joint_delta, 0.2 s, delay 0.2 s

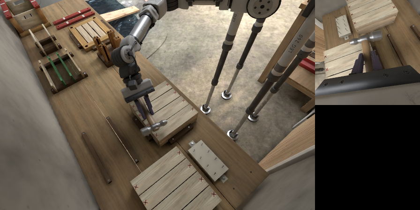R joints 59 87 -94 91 -58 61 -61, 799 14 113, 10 65 -75, 99 -14 1, 23. Torso joints 651. Base. Camera 932 329 686, -27 -47 -84, -81 59 -7

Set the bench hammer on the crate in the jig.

R468476504444513563406477 B500500500
